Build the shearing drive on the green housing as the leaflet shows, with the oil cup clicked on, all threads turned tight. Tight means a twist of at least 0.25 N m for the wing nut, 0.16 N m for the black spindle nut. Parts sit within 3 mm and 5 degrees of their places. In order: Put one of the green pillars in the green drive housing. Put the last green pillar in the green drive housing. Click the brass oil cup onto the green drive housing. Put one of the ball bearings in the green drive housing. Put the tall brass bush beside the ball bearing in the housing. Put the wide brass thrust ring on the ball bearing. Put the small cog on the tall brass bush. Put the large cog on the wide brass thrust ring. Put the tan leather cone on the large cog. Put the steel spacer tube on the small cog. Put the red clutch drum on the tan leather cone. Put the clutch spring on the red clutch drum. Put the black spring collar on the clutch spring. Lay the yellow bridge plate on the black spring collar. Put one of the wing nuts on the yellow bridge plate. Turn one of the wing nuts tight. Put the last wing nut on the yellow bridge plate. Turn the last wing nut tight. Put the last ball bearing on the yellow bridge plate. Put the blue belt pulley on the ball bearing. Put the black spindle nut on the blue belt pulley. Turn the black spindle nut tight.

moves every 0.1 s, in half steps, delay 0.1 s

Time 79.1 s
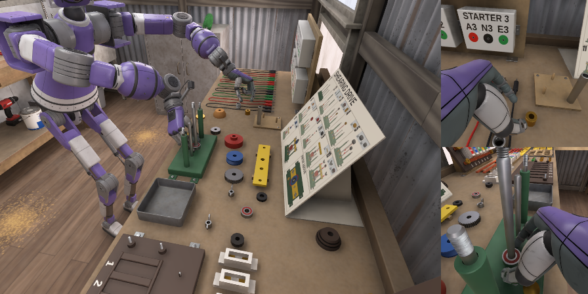C535 R480620429555582486476500403025t515520624i515575625m506544572r490541562e400554426 L531616509509582443401500483019t515477624i516430625m506456574r490460566e456555588

hold
R500498500
R499488501
R494478503
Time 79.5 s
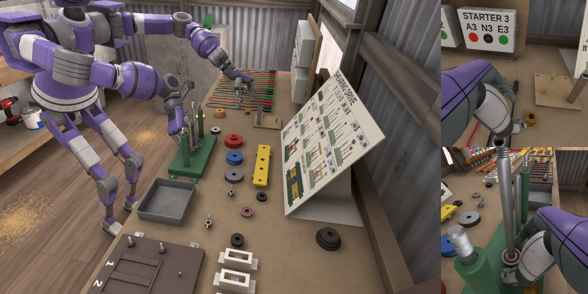C535 R480620429555582486476500403024t515520624i515574625m506544574r490540566e400554426 L531616509509582443401500483019t515477624i516430625m506456574r490460566e456555588

R483472505e493478490
R470472506e488474484
R464468509
R463464507
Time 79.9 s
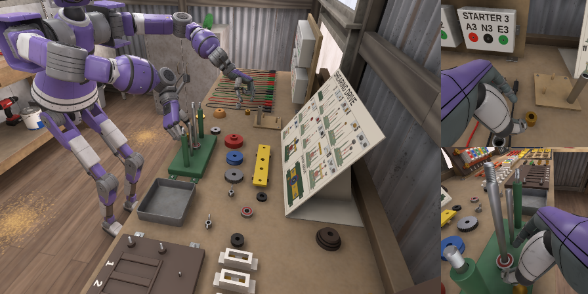C535 R475615430555582486476500403024t515520624i515574625m506544574r490540566e398550423 L531616509509582443401500483019t515477624i516430625m506456574r490460566e456555588

R470464509
R480474505
R490486504
hold
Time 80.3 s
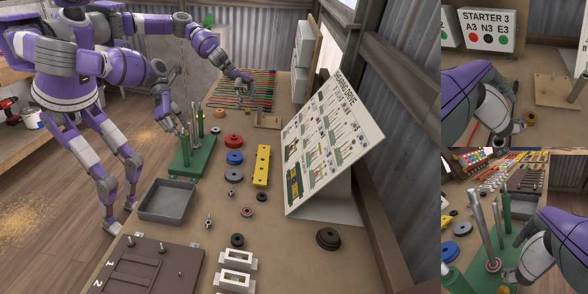C535 R470608431555582486476500403024t515520624i515574625m506544574r490540566e395546420 L531616509509582443401500483019t515477624i516430625m506456574r490460566e456555588

R500500500
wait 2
Rt500497501i500504501
Rt499487502i499515502
Rt500477501i500524500
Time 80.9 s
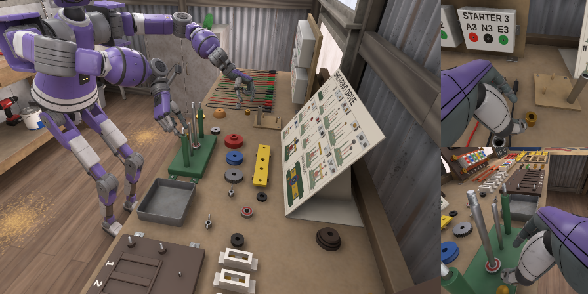C535 R469608431555582486476500403027t515518625i515576626m506544574r490540566e394545420 L531616509509582443401500483019t515477624i516430625m506456574r490460566e456555588

Rt500473498i500526497
Rt501480497
hold
Rt500496499
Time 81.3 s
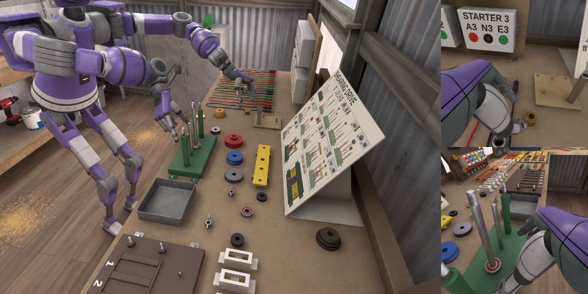C535 R469608431555582486476500403069t515490624i515605624m506544574r490540566e394545420 L531616509509582443401500483019t515477624i516430625m506456574r490460566e456555588

hold
R499498499t499502501i500498501
R493486493500498500500t500508502i501492502
R486470483500496500500t500512501i500489501
R476448471500492500500t500512501i500488501
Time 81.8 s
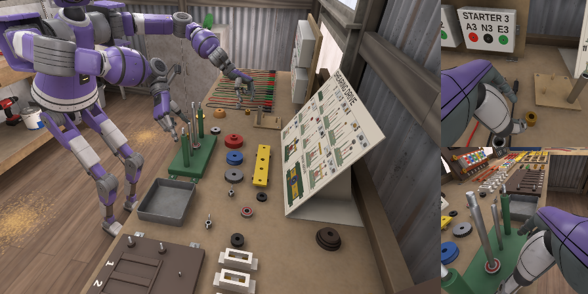C535 R469607431555582487477500403068t515490624i515602625m506544574r490540566e394544419 L531616509509582443401500483019t515477624i516430625m506456574r490460566e456555588

R467432462499488499500t500510498i500489494
R469438466499488499500t500509493i500488487
R478456477500492500500t500511486i501488483
R491478487t500510484i501490487
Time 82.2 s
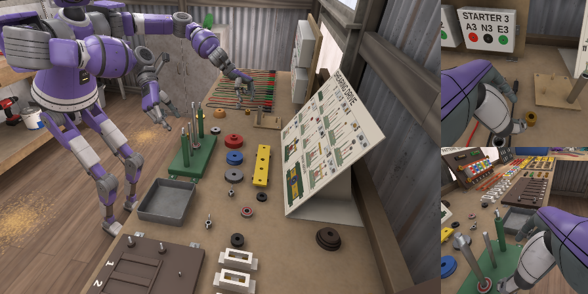C535 R463595424557582490484499401044t515505623i515585620m506544574r490540566e383537411 L531616509509582443401500483019t515477624i516430625m506456574r490460566e456555588

Rt501509488i501497494
Ri500497499
hold
Ri501496500 L499500499
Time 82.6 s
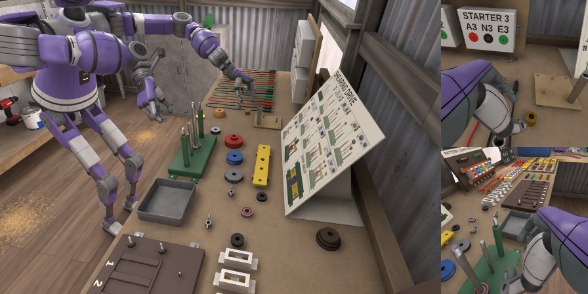C535 R462592423556582491485500401028t516517607i516576608m506544574r490540566e381536410 L531616509509582443401500483019t515477624i516430625m506456574r490460566e456555588

Rt500501500i500499500 L502508490
Rt500501500 L503516480
L505526470
L503532465
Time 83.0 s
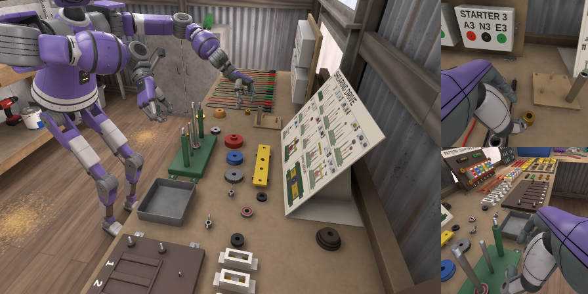C535 R462592423556582491485500401025t516519606i516574608m506544574r490540566e381536410 L531618507509582443401500483019t515477624i516430625m506456574r490460566e456556586

L502532473
L503524486t500497500i499501500
L502520496t500492500i500507500
L501518499t500489500i500511500
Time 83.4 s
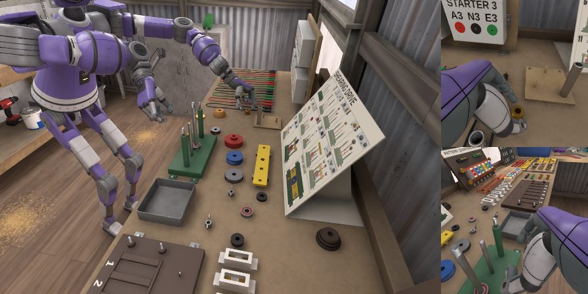C535 R462592423556582491485500401025t516519606i516574608m506544574r490540566e381536410 L532624502509582443401500484019t515476624i515430625m506456574r490460566e458559580

L499512499t500496499i500504499r500500499
Lt501490497i501509497m500500497r500500497
Lt502483494i503515494
Lt502482494i503517494m500500497r500500497
